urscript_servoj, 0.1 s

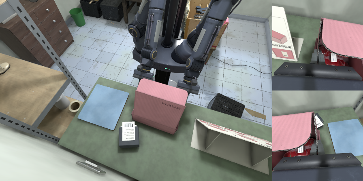R joints -74 47 -50 125 57 -9 158, 476 -46 214, 69 -2 -73, -4 -100 -1, 2. L joints -38 24 -40 133 20 -16 161, 475 211 211, 67 3 -74, 6 -100 2, 2. Torso joints 583. Base. Camera 880 119 933, -47 -22 -85, -35 94 -5
servoj([-1.2851, 0.8282, -0.8744, 2.1804, 0.9986, -0.1515, 2.7657]) # right
rq_move(250) # right
servoj([-0.6675, 0.4241, -0.7012, 2.3298, 0.3456, -0.2857, 2.8161]) # left
rq_move(250) # left
set_torso([0.583])
set_base([0.000, 0.000, 0.0000])

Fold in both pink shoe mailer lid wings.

servoj([-1.0854, 0.8023, -0.5548, 2.2899, 0.8635, -0.5619, 2.9178]) # right
rq_move(254) # right
servoj([-0.3679, 0.4702, -0.4094, 2.4599, 0.2245, -0.6654, 2.8809]) # left
rq_move(254) # left
